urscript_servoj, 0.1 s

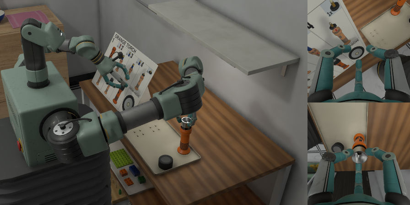R joints 104 11 -109 73 -101 94 -118, 570 -40 165, 0 0 -100, 85 -53 0, 35, tips 0 -23 146, 23 14 146, -23 13 146. L joints 47 77 -41 139 -137 79 -58, 446 290 195, 61 -27 -75, -18 -96 21, 43, tips 0 30 147, 26 -15 146, -26 -15 147. Torso joints 307. Base. Camera -176 -1074 1079, 42 72 -55, 88 -48 3
servoj([1.8087, 0.1964, -1.8983, 1.2805, -1.7616, 1.6444, -2.0649]) # right
rq_move(192) # right
set_thumb([0.000, -0.023, 0.146]) # right
set_index([0.023, 0.014, 0.146]) # right
set_middle([-0.023, 0.013, 0.146]) # right
servoj([0.8210, 1.3459, -0.7093, 2.4291, -2.3844, 1.3737, -1.0074]) # left
rq_move(177) # left
set_thumb([0.000, 0.030, 0.147]) # left
set_index([0.026, -0.015, 0.146]) # left
set_middle([-0.026, -0.015, 0.147]) # left
set_torso([0.307])
set_base([0.000, 0.000, 0.0000])

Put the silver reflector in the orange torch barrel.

servoj([1.7962, 0.1960, -1.9003, 1.2826, -1.7672, 1.6315, -2.0555]) # right
rq_move(219) # right
set_thumb([0.000, -0.016, 0.143]) # right
set_index([0.014, 0.009, 0.143]) # right
set_middle([-0.013, 0.007, 0.142]) # right
set_thumb([0.000, 0.029, 0.147]) # left
set_index([0.025, -0.015, 0.146]) # left
set_middle([-0.026, -0.016, 0.147]) # left
set_base([0.000, 0.000, -0.0001])
